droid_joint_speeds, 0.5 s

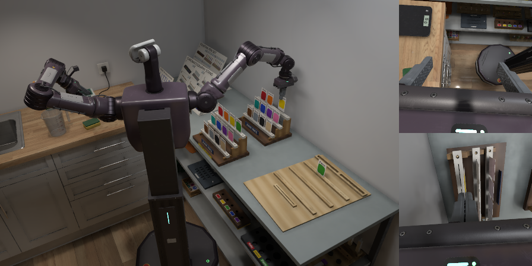R joints -24 135 -34 69 -40 61 70, 356 -686 246, -3 5 -100, -38 92 6, 0. L joints 43 131 -35 117 -54 66 50, 334 379 359, 22 -60 -77, -94 -35 0, 110. Torso joints 778. Base. Camera -1267 -130 1162, 82 -4 -57, -8 -100 -5

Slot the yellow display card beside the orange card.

[-0.43, 0.01, 0.33, -0.29, 0.06, 0.11, 0.16, 1.00, 0.01, 0.01, -0.01, 0.01, 0.00, 0.00, 0.00, 0.00, 0.000, 0.000, 0.000, 0.000]
